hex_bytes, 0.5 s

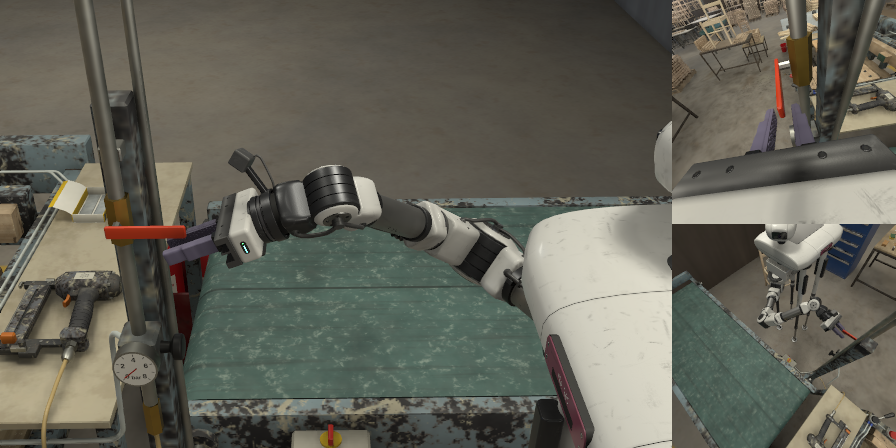R -219 588 916, -94 35 0, -1 -1 100, 22. Camera 1117, 0 52 86, 100 1 0

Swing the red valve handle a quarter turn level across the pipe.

95176C4518094AB8035DB
